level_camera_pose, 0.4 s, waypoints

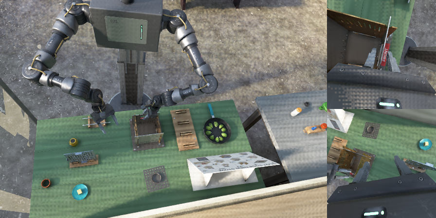R -160 1144 492, 38 82 -43, -75 0 -66, 70. L 27 1334 667, -41 91 -7, -18 -1 98, 30. Base. Camera 1460, 10 87 47, 99 -11 0
R460786373538582457425500434070 L507834417459591493482499598030 B500500500

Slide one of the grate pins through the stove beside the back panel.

R448799381546583468444499417035 L513820415458590487472501596070
